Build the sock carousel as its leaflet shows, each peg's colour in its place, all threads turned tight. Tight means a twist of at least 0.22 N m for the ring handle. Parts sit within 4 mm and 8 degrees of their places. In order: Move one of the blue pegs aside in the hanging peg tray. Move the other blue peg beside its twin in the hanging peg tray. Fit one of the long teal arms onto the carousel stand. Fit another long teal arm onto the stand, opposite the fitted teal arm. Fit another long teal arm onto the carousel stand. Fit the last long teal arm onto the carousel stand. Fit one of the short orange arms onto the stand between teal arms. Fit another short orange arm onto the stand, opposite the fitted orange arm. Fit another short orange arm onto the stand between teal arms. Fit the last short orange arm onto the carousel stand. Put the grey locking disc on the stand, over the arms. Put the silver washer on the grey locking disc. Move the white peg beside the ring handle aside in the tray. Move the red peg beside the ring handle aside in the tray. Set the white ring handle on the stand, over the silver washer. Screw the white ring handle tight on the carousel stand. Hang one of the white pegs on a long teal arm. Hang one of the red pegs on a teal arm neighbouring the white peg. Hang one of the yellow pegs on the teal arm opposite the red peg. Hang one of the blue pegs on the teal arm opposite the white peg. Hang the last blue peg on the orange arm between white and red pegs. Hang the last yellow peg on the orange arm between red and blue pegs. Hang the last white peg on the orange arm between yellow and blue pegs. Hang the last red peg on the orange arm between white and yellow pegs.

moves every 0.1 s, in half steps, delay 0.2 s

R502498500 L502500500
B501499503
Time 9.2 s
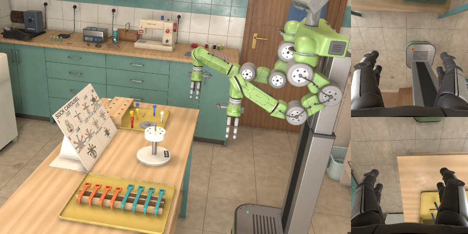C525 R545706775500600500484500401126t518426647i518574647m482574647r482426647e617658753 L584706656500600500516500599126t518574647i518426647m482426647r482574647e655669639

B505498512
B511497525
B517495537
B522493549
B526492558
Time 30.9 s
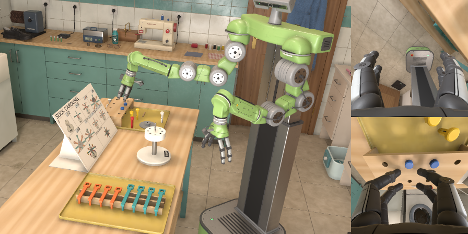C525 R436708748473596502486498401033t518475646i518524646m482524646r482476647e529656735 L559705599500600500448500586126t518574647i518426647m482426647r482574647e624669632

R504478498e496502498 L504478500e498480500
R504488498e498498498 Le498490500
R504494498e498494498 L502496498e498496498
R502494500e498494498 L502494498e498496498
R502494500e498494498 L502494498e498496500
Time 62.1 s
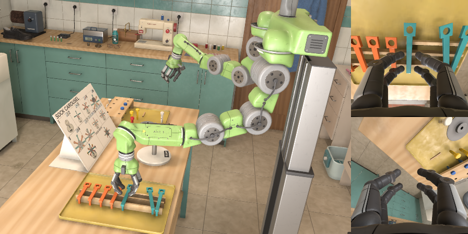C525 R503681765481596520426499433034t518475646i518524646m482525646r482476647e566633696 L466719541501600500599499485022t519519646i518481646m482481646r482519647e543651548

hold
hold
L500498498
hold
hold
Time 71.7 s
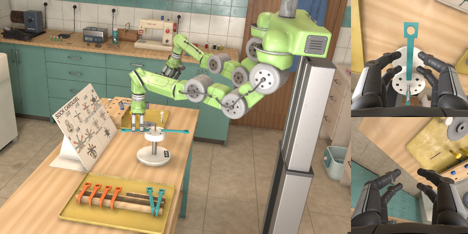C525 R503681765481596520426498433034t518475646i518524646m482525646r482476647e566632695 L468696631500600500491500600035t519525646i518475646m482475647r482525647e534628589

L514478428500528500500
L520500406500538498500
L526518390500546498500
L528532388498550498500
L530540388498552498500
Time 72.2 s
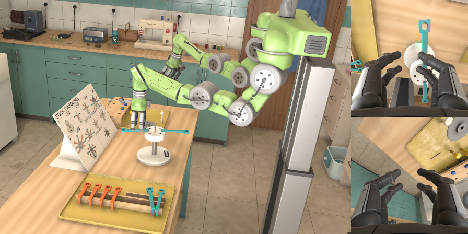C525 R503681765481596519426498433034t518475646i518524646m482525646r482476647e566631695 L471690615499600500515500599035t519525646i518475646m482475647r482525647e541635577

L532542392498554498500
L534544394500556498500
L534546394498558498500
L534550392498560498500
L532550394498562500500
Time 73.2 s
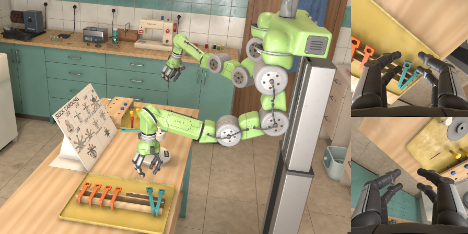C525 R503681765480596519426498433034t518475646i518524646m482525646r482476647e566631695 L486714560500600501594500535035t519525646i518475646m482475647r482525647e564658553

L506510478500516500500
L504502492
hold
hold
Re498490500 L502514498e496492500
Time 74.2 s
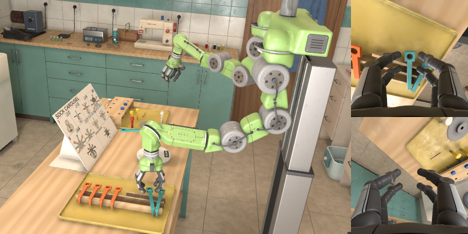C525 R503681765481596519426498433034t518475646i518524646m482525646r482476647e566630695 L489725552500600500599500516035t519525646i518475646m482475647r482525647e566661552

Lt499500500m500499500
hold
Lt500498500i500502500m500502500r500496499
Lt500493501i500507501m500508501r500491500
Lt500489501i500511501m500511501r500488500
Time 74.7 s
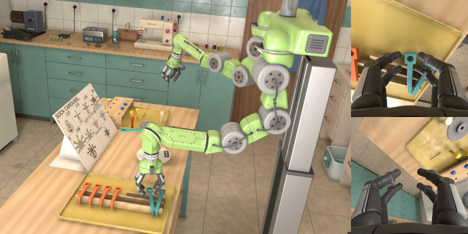C525 R503681765480596520426498433034t518475646i518524646m482525646r482476647e566630695 L488726552500600500599500516034t518525646i518475646m482475646r482524647e566661552

Lt500488500i500511500m500512500r500489500
Lt500499500i500501500m500506500r500494500
Lt500498498i500504498r500498499
Lt500484493i500523490m500516493r500482491
Lt500471486i500539479m500532482r500467480
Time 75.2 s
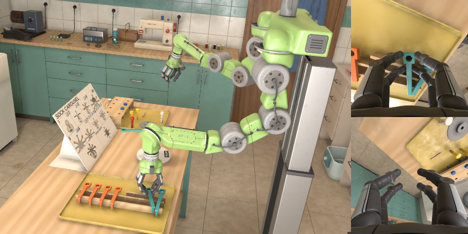C525 R503681765480596519426498433034t518475646i518524646m482525646r482476647e566630695 L488726552499600500599501516023t518518648i518479648m482485647r482514647e566661552

L504500498t500464479i500548468m500541471r500457469
L502478498t500476485i500530479m500542470
L502456498i500527481m500541471r500461472
L502446496i500526482m500538474r500464474
L502446496t500480488i500522486m500534478r500468478
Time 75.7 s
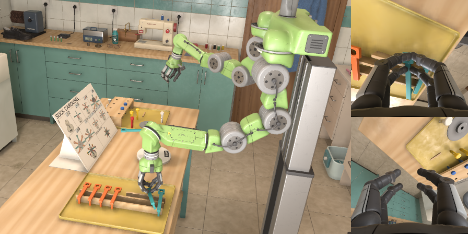C525 R503681765481596520426499433034t518475646i518524646m482525646r482476647e566630695 L489722552500600500599500516000t518507643i518498640m482489645r482507644e566660552

L502464498t500478487i500525484m500537475r500466476
Lt500479487i500524484m500536476
Lt500481489i500522487m500533479r500470480
Lt500487493i500514493m500525486r500478487
Li500513493
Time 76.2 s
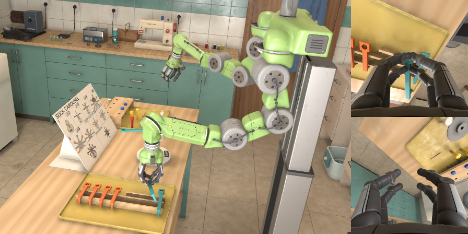C525 R503681765481596520426498433034t518475646i518524646m482525646r482476647e566630695 L489714552500600500599500516000t518507643i518498641m482489645r482507644e566657552

Lt500488494m500524487r500479488
L500500496502504502500
L494500494506510506500i500513493
L486500488510520514500
L478502482516530522500t500488494i500512494m500523488r500480489
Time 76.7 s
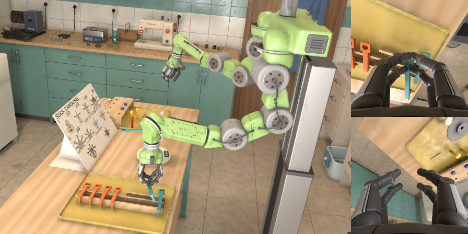C525 R503681765481596520426498433034t518475646i518524646m482525646r482476647e566630695 L488715552498600502599501513000t518507644i518497641m482489645r482507644e566657551

L476508480518534526500r500481489
L476514480516530524500i500513493m500524487r500480488
L484522486512520518500t500487493i500514492m500525486r500479488
L494528492506510510500t500486492i500515491m500526485r500478487
L500530498t500484491i500518490m500529483r500475485
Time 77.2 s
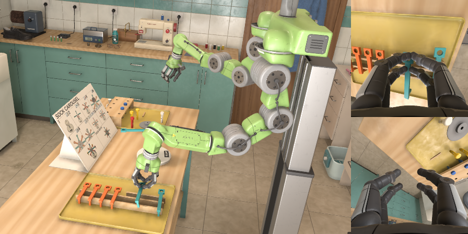C525 R503681765480596520426498433034t518475646i518524646m482525646r482476647e566630695 L481717548482597518597520490000t518507644i518497641m482488646r482506644e569662549

L502528500i500517490
L502522500
L502512498
L502506498r500476485
Lm500529483
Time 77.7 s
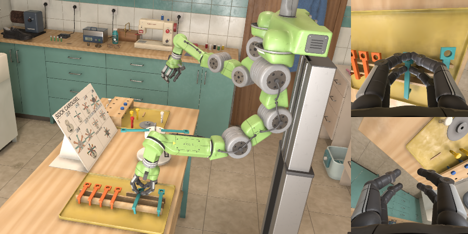C525 R503681765481596520426498433034t518475646i518524646m482525646r482476647e566630695 L481724548481596519597521488000t518507644i518498641m482488646r482506644e569664548

Li500518490m500530482r500475485
hold
L502500498
Lt500486493i500514492m500527485r500479487
Lt500499498i500500499m500512493r500494496
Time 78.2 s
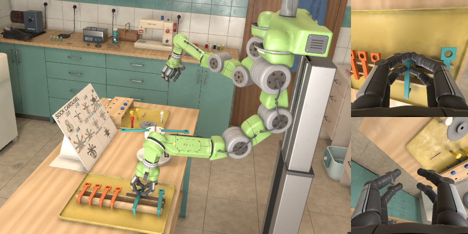C525 R503681765481596520426498433034t518475646i518524646m482525646r482476647e566630695 L481724548481596519597521488000t518508644i518498641m482488646r482506644e569664548

Lt500513502i500483505m500493500r500513502
Lt500518503i500477506m500486501r500520503
Li500479505m500483502r500522503
Lt500508501m500489501r500513502
Lm500496500r500504500
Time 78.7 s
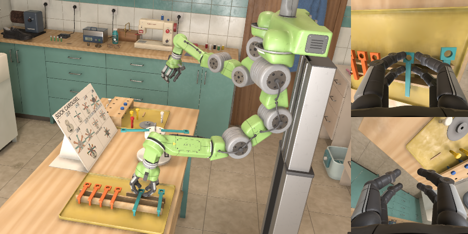C525 R503681765481596520426498433034t518475646i518524646m482525646r482476647e566630695 L481724548481596519597521488029t518523647i518479646m482478647r482522646e569664549

hold
Lr500499500
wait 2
L496504500484500482500
L490508502468500468500
L488510504470500472500
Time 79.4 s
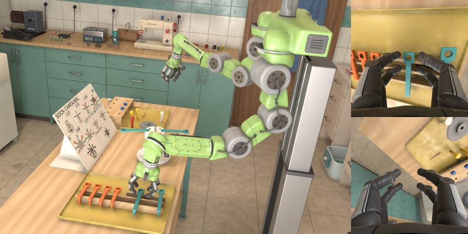C525 R503681765480596520426498433034t518475646i518524646m482525646r482476647e566630695 L481725548486598515598516488036t518526647i518474647m482474647r482526647e567663549

L494512502482500482500
hold
hold
hold
hold
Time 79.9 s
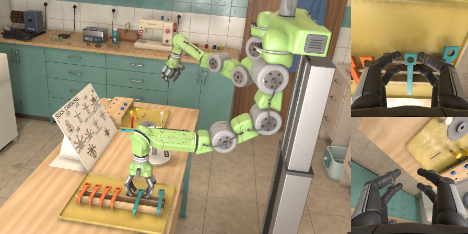C525 R503681765481596519426499433034t518475646i518524646m482525646r482476647e566630695 L479727548500600500599500486036t518526647i518474647m482474647r482526647e557660551

Lt500497500i500503500m500503500r500497500
Lt500491500i500509500m500508500r500491500
Lt500488500i500512500m500512500r500488500
Lt500489500i500512500m500512500r500488500
Lt500495498i500509497m500508497r500492497
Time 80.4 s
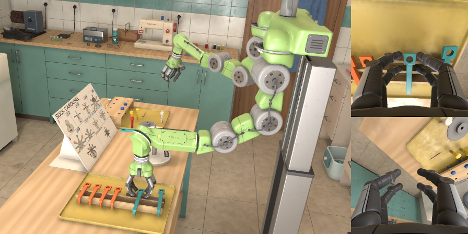C525 R503681765481596520426499433034t518475646i518524646m482525646r482476647e566630695 L480727548500600500599500486023t518519647i518480647m482480647r482519647e557660551

Lt500483491i500527486m500522488r500478488
Lt500472483i500542473m500534477r500466477
Lt500468481i500543471m500535477r500464476
L502496498r500466477
L502476498m500533479r500466478
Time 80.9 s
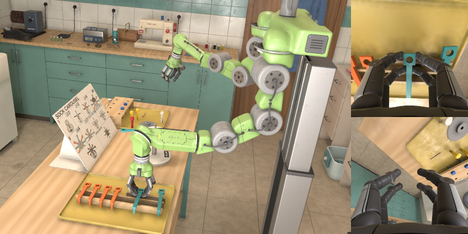C525 R503681765480596520426498433034t518475646i518524646m482525646r482476647e566630695 L480727548500600500599500486019t518517646i518482646m482488644r482512644e557660551

L502454498t500470482
L502444498
L502446498
L502466498
hold
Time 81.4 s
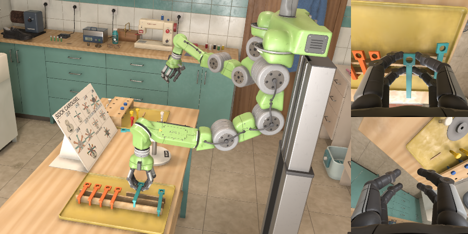C525 R503681765481596520426498433034t518475646i518524646m482525646r482476647e566630695 L480717548500600500599500486019t518517645i518482646m482488644r482511644e557657551

hold
hold
R504500482500498498500 L504488488500496500500
R508500462500496498500 L506474476500494500500
R512502434498492496500 L510454456500488500500
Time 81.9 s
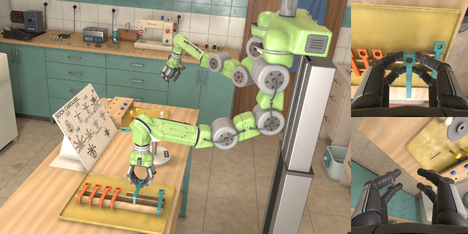C525 R503681764481596519426499433034t518475646i518524646m482525646r482476647e566630695 L480714548500600500599500487019t518517645i518482646m482488644r482511644e557656551

R518504412496490494500 L516438438500484500500
R522506394496486490500 L518426428500482500500i500543471m500533480r500467479e500474480
R524508386494486490500e526524438 L522420424500480498500e496472478
R524510386494484490500 L524418424500480498500
R526514388492484488500 L526420426500480498500
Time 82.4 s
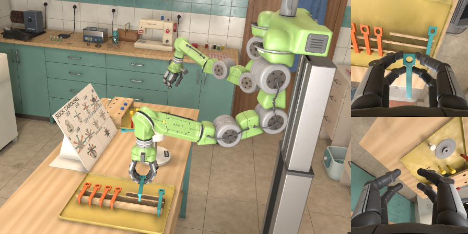C525 R507682741485598516433501426034t518475646i518525646m482525646r482476647e573636680 L483698532500600500600500501019t518517645i518482646m482488644r482511644e558650546

R528512388492482488500e528524448 L526422432500480498500
R528512388492482488500e528536452 L526428440498482500500
R528514388490480488500e526534456 L522446454498488500500
R526516390488478488500e524526460 L516464470500492498500
R522516396488478488500e522516466 L510482486500496498500
